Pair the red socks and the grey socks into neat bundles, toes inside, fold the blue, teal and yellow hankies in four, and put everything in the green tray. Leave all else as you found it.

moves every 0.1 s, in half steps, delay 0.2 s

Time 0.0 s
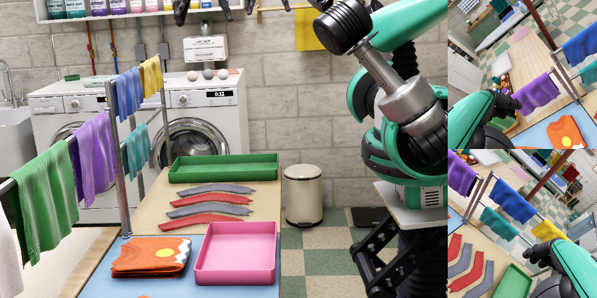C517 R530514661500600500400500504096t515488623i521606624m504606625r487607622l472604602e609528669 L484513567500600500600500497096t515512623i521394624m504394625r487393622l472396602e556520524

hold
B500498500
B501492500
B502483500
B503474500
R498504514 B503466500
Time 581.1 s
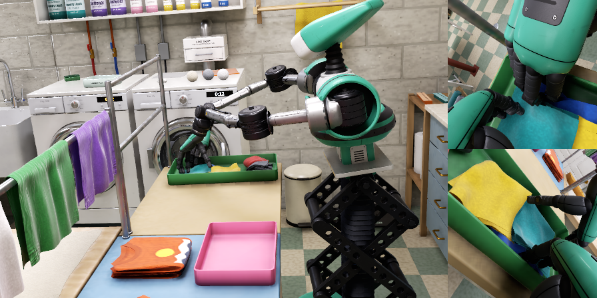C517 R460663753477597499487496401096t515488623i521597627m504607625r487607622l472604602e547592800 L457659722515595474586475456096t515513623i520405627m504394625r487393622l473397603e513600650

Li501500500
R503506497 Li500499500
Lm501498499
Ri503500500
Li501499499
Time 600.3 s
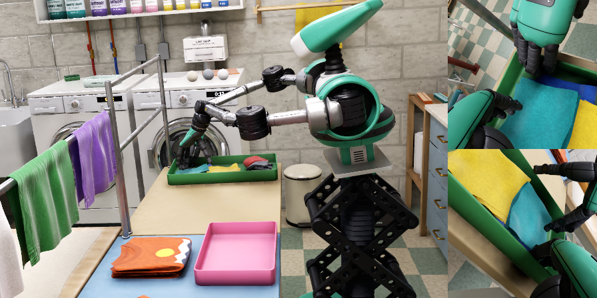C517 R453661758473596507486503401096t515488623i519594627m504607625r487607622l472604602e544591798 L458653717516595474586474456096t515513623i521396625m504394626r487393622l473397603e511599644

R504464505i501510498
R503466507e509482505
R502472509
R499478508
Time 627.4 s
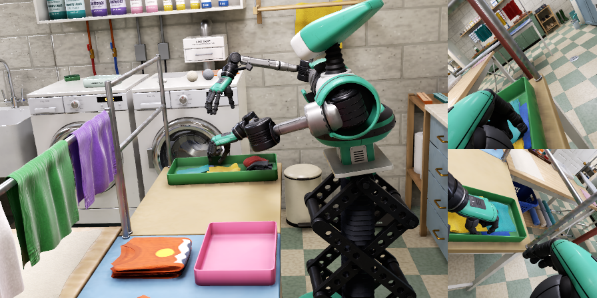C517 R486617790500600500431500428096t515488623i521606624m504607625r487607622l472604602e582588811 L475659743466594504594534503012t514472625i515434626m506457574r490460566l479461559e519613656

L499512498e507516499
hold
hold
hold
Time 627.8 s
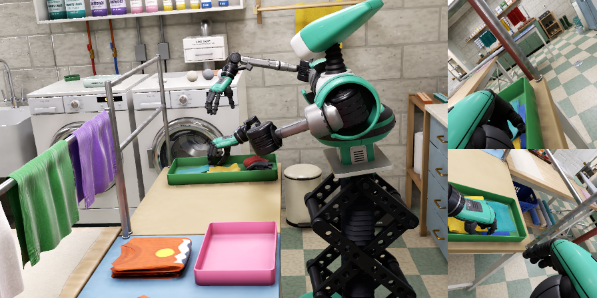C517 R486617790500600500431500428096t515488623i521606624m504607625r487607622l472604602e582588811 L474661742463593504593537503011t515471625i515434626m506457574r490460566l479461559e521616656

L497498500500500497500t500504500i500497500
L496496498501500492500
L494496499500500487500
L494496499500500484500
L493494501502500483500
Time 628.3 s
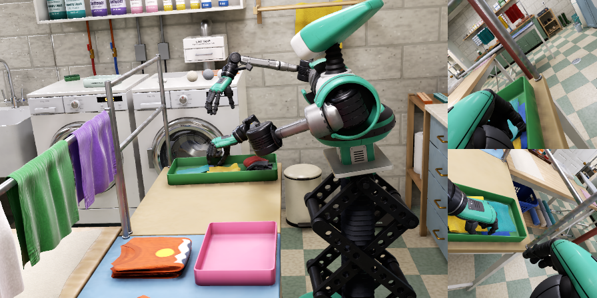C517 R486617790500600500431500428096t515488623i521606624m504607625r487607622l472604602e582588811 L474661742467594504595532503016t515475625i515431626m506457574r490460566l479461559e520616656

L492496499502500483500
L492498499501500482500
L492500499499500480500
L493500501501500482500e497488505
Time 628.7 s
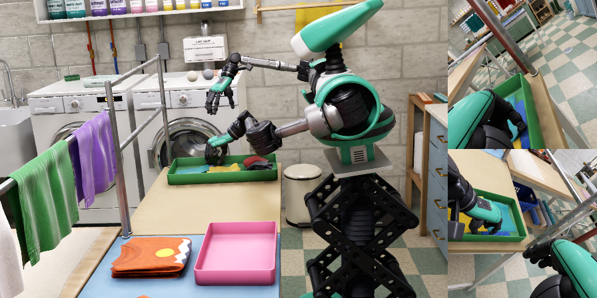C517 R487617790500600500431500428096t515488623i521606624m504607625r487607622l472604602e582588811 L473661742479598505598520503016t515475625i515431626m506457574r490460566l479461559e520615656

L493502501501500482500
L494504499499500483500e497484503
L494504499500500484500
L496508501502500486500
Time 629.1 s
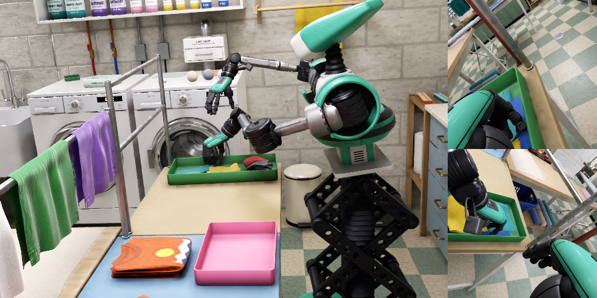C517 R486617790500600500431500428096t515488623i521606624m504607625r487607622l472604602e582588811 L472662742493600504600507503016t515475625i515431626m506457574r490460566l479461559e520613657

L497514500501500489500
L497510500
L500504500500500497500
hold
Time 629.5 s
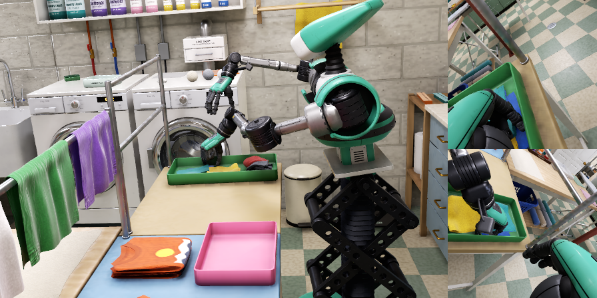C517 R487617790500600500431500428096t515488623i521606624m504607625r487607622l472604602e582588811 L471663742500600505600500503016t515475625i515432626m506457574r490460566l479461559e520612658

hold
L497504500t501495500i500504500
L494504499t500493500i500506500
L494504499t500493500i500506500
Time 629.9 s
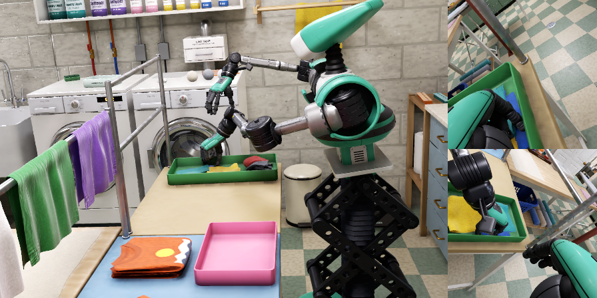C517 R487617790500600500431500428096t515488623i521606624m504607625r487607622l472604602e582588811 L471663742500600505600499503015t515474625i515432626m506457574r490460566l479461559e520612658

L494504499t500494500i500506500e498494501
L496504498t500495500i501506500e497490500
L496504498t500495500i501507500e496488501
L494504499t500494500i501507500e496488501
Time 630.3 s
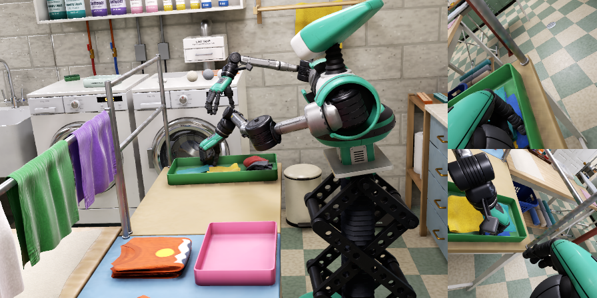C517 R487617790500600500431500428096t515488623i521606624m504607625r487607622l472604602e582588811 L469663742500600505600499503002t515465625i516439626m506457574r490460566l479461559e520611659

Lt500494499i501508499e497490503
L497504500t500494500i501508499
L497504500t500494500i501508499
Lt500495500
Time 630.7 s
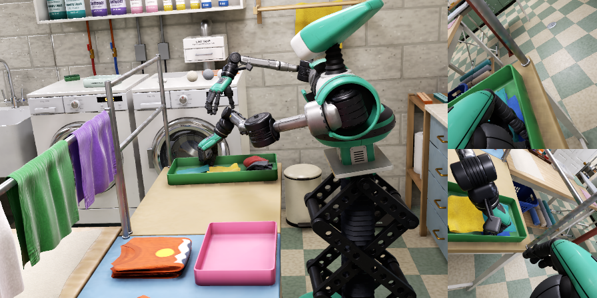C517 R486617790500600500431500428096t515488623i521606624m504607625r487607622l472604602e582588811 L468663742500600505600499504000t515459625i516446626m506457574r490460566l479461559e519609659

L498502501t500495499i500503499
Lt501493497i501507498m500500499r500500499
Lt501488495i502512496m500500497r500500497l500500498
L499502498t502484494i503515494l501500497
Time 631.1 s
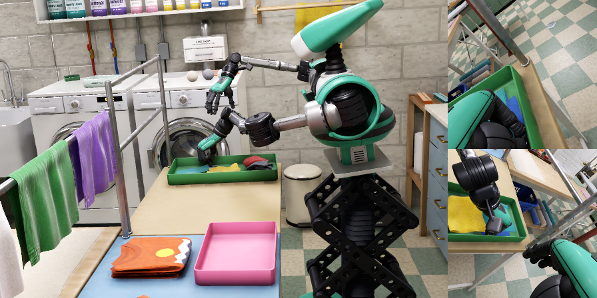C517 R487617790500600500431500428096t515488623i521606624m504607625r487607622l472604602e582588811 L468663742501600505600499503000t514459625i517448626m506457574r490460566l479461559e519609659

Lm500500497r500500497
Lm500500497r500500497l501499497
Lm500500497r500500497
Lm500500497r500500497l500500498
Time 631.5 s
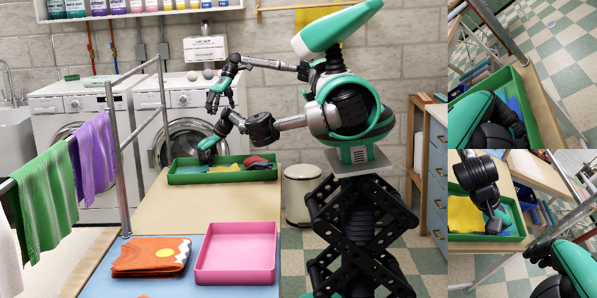C517 R487617790500600500431500428096t515488623i521606624m504607625r487607622l472604602e582588811 L468663742501600505600499503000t514458625i520450626m506456570r490460562l479461556e519609659

Lm500500497r500500497l500500498
L500502500m500500497l500500498
L500504500m500500497r500499498l500499498
L500506500
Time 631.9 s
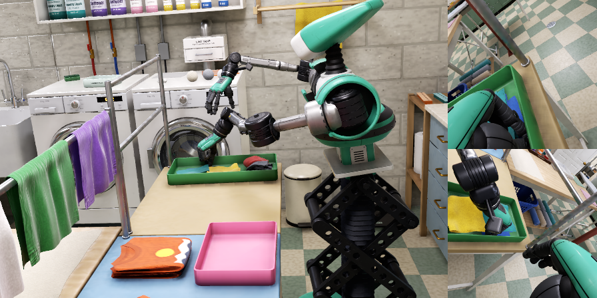C517 R487617790500600500431500428096t515488623i521606624m504607625r487607622l472604602e582588811 L468663742501600505600499503000t514458625i520450626m506456566r490460559l479460553e519609659

L500510500m500499498r500499498l500499499
L500512500r499499499l500499499
Lm500499499r499499499
L500512500r500499499
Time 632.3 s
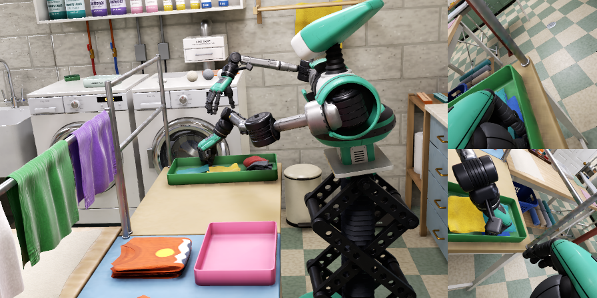C517 R487617790500600500431500428096t515488623i521606624m504607625r487607622l472604602e582588811 L468663742500600505600499503000t514458625i520450626m506455563r490458557l478459551e519609659

L502512499r500499499
L504512499
L506512498
L506512498
L506512498
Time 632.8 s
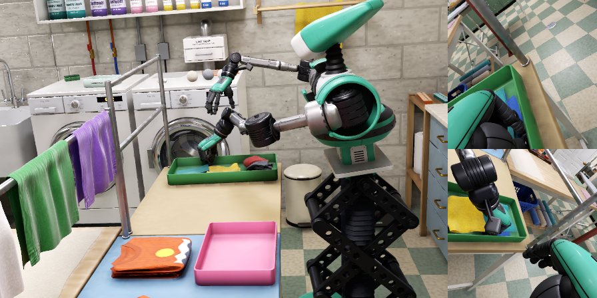C517 R487617790500600500431500428096t515488623i521606624m504607625r487607622l472604602e582588811 L468663742500600506600500504000t514456624i520449626m506455563r490457556l478458551e519609659

L507512497
L509512498
L509512498t503488495
L509512498
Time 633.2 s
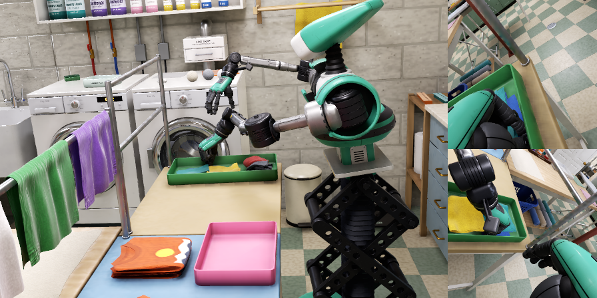C517 R487617790500600500431500428096t515488623i521606624m504607625r487607622l472604602e582588811 L469663742500600506600500504000t513455624i520448626m506455563r490457556l478458551e519609658

L510512497
L510512497
L510512497
L510512500
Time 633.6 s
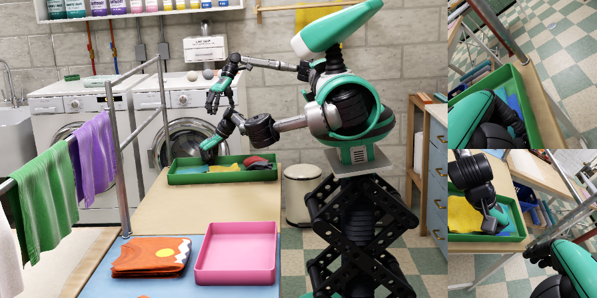C517 R487617790500600500431500428096t515488623i521606624m504607625r487607622l472604602e582588811 L470663742500600506600500504000t513455624i520448626m506455563r490457556l478458551e519610658

L510512500
L510512500
L512512498
hold
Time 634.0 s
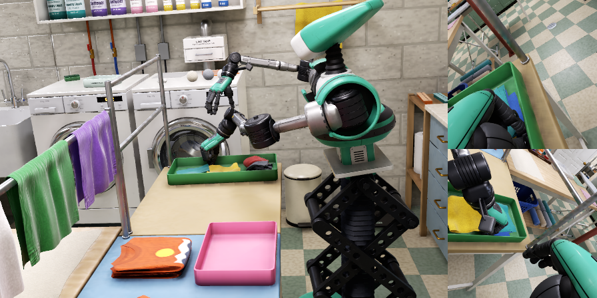C517 R487617790500600500431500428096t515488623i521606624m504607625r487607622l472604602e582588811 L471663742500600506600500504000t513455624i520448626m506455563r490457556l478458551e519610657

L510510500r500499500
hold
hold
hold
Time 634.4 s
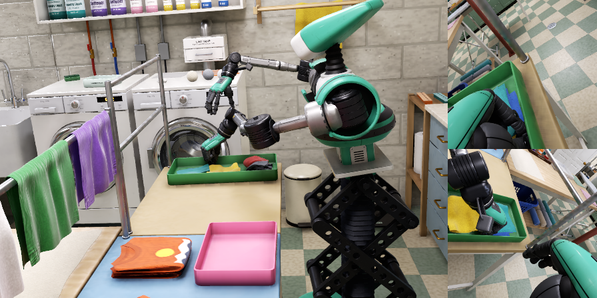C517 R487617790500600500431500428096t515488623i521606624m504607625r487607622l472604602e582588811 L472663742500600506600500504000t513455624i520448626m506455563r490457556l478458551e519610657

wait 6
L504510499
hold
hold
hold
hold
L504506499
L502500499
L500494500
L500486500
L497478500
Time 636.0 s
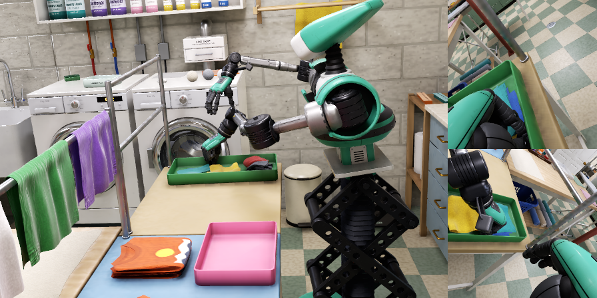C517 R486617790500600500431500428096t515488623i521606624m504607625r487607622l472604602e582588811 L472663742501600505600499504000t513456624i520449626m506455563r490457556l478458551e518610657

L493478501
L494486499
hold
hold
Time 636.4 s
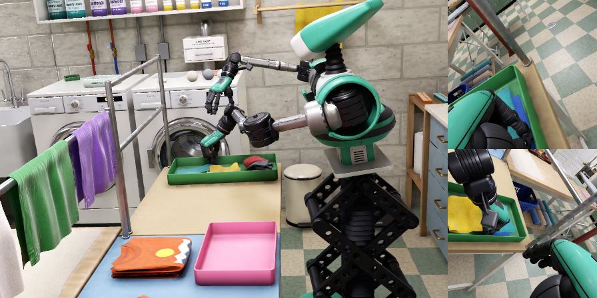C517 R487617790500600500431500428096t515488623i521606624m504607625r487607622l472604602e582588811 L471659742501600505600499503000t513456624i520449626m506455563r490457556l478458551e518608657

hold
L498498501t503489496i499513495
L496498501500500503500t503496498i498507497m500500502r500501501l500500501
L496496501t503512500i498492500m500501507r500502505l501503503
L494496499500498503500t503522501i498476501m500501507r500501506l501502505
L493496501t502521500i497473501m500500506r500502508l500501504
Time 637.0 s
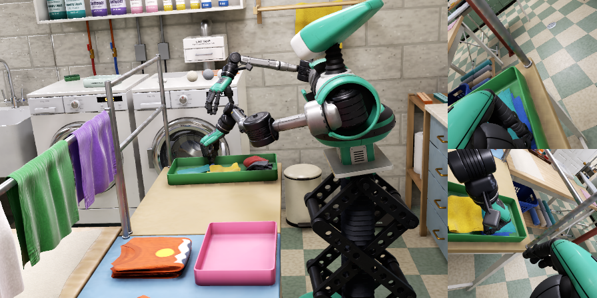C517 R487617790500600500431500428096t515488623i521606624m504607625r487607622l472604602e582588811 L470659742500600505600500503000t512459624i518450625m506455564r490457557l478459552e518608657

L493496501500498503500i498483499m500500505r500501505l500500503
L493496501r500501503
L492498499l500500502
L490498500m500500501r500500501
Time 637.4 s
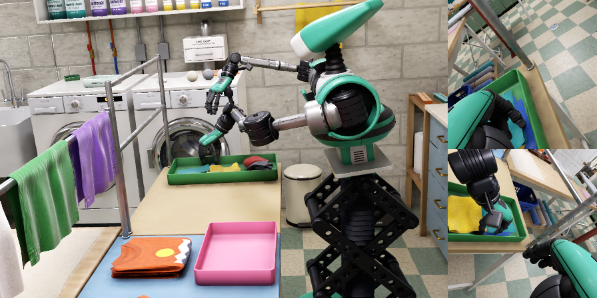C517 R486617790500600500431500428096t515488623i521606624m504607625r487607622l472604602e582588811 L469658742498600505600502505026t515481624i515425625m506456573r490460565l478461557e518607658

L490500500l500500502
L493500501
L493500501l501500501
L493500501
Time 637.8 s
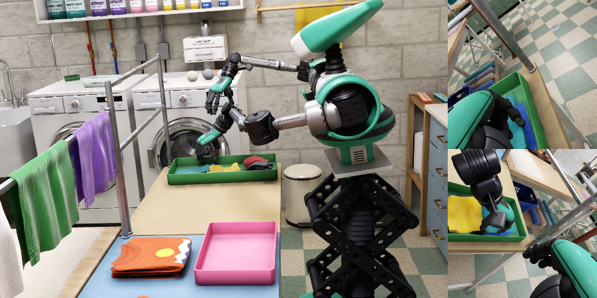C517 R486617790500600500431500428096t515488623i521606624m504607625r487607622l472604602e582588811 L467658742498600505600502505027t515482624i515424625m506456574r490460566l478461559e519607659

L493502501
L494502499
L494502499
hold
